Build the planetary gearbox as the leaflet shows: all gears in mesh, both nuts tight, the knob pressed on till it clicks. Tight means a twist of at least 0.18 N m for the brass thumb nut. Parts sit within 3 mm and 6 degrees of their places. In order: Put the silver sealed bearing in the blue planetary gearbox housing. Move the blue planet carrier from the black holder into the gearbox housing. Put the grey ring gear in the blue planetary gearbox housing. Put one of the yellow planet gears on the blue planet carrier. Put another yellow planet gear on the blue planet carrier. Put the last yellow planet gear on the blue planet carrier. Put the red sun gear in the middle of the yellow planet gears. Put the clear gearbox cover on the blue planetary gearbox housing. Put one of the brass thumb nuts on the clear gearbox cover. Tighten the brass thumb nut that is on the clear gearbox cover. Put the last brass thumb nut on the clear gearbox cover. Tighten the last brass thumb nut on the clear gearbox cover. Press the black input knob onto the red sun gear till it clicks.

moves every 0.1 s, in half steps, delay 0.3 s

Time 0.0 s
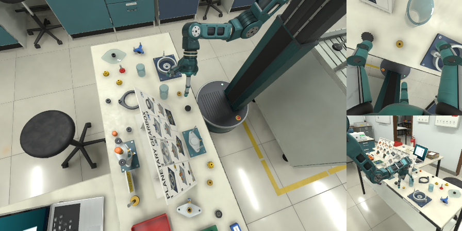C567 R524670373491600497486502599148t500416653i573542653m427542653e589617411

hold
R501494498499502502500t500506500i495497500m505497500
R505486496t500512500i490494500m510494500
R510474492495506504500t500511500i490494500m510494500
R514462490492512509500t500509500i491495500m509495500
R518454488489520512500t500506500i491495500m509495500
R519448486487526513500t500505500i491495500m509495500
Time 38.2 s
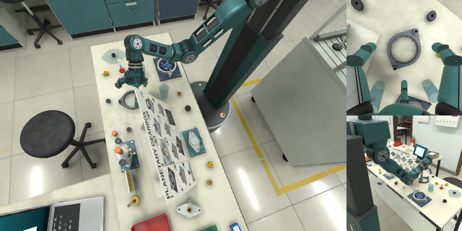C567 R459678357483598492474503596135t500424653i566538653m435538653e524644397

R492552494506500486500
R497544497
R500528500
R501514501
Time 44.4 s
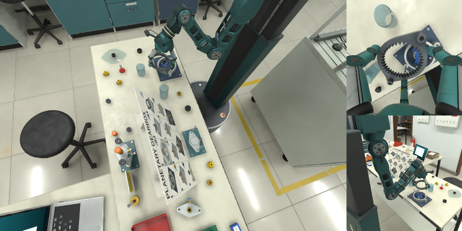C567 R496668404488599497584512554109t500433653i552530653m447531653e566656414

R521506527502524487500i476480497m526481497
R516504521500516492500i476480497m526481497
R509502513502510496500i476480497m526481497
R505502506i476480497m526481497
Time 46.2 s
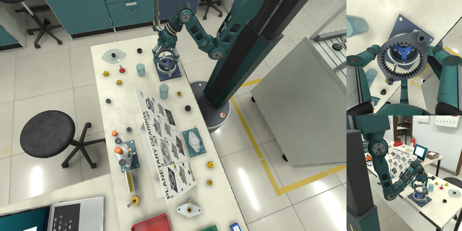C567 R503670412500600500596500529109t500433653i552530653m447531652e569657415

R500516500i477479497m525481497
R500516500i477479497m525481497
R500518500i477479497m525481497
R500520500i477479497m525481497
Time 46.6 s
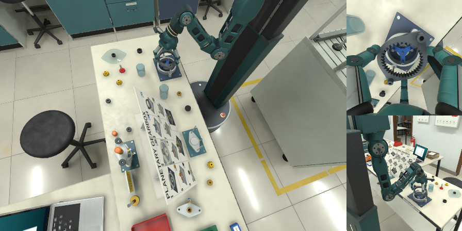C567 R504674412500600500596500529109t500433653i552530653m447531652e572657415

R500522500t500523500i477479497m525481497
R501524499i477479497m525481497
R500524500i477479497m525481497
R500522500i477479497m525481497
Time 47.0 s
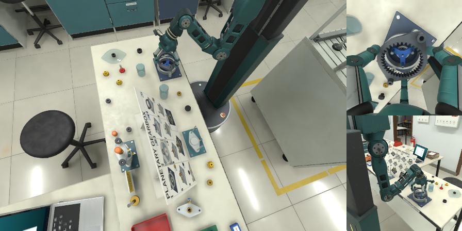C567 R503678412500600500596500529109t500433653i552530653m447531652e575657414

R500518500i477479497m525481498
R500514500i477479497m524481498
R500508500i477479497m524481498
Ri477479497m524481497
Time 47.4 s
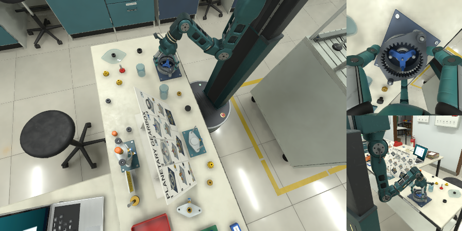C567 R504683412500600500596500529109t500433653i552530653m447531652e578658414

Ri477479497m524481498
Ri477479497m524481498
Rt500517501i482486499m518485499
Rt500506500i494494500m506495500
R500500500t500499500i501500500m499500500
Rt500499500
R500498500t500499500i501501500m499501500
R500496500t500498500i502501500m498501500
R500494500t500495500i506504500m495503500
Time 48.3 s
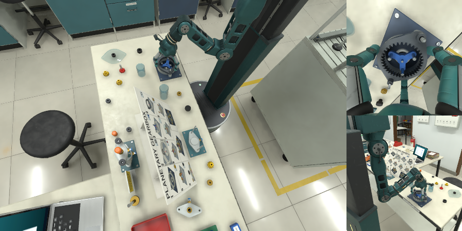C567 R504684412500600500596500529113t500431653i554531652m445532652e578658414

R500490500t500491499i511506500m490506500
R500482500t500495499
R500472500
R500464500t500501500
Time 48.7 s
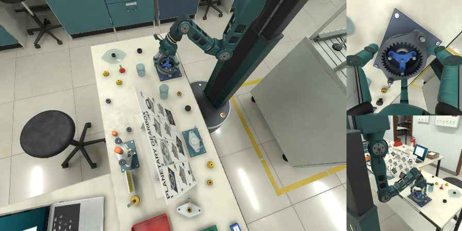C567 R504683412500600500596500529126t500426653i560535653m440535653e578658414

R500462500
R500462500
R500470500
R500482500
